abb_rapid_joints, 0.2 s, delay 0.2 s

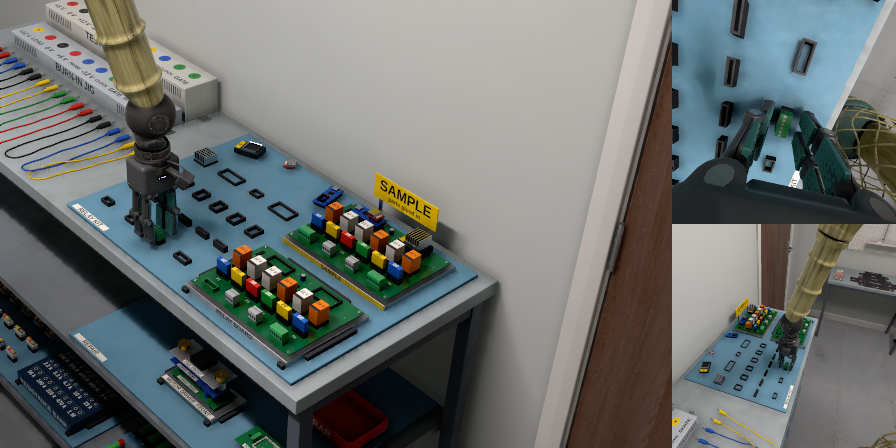R joints 134 0 -6 119 14 -16 75, 624 -273 40, -1 0 -100, -100 6 1, 35. Torso joints 701. Base. Camera -365 -1565 1147, 63 54 -56, 68 -73 6
MoveAbsJ [134.1,0.2,-5.9,119.2,14.3,-15.9,75.3], vmax, fine, tool0;
g_MoveTo 35.2;
Set_torso [701.1];
Set_base [0.0,0.0,0.0];

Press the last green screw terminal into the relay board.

g_MoveTo 0.2;
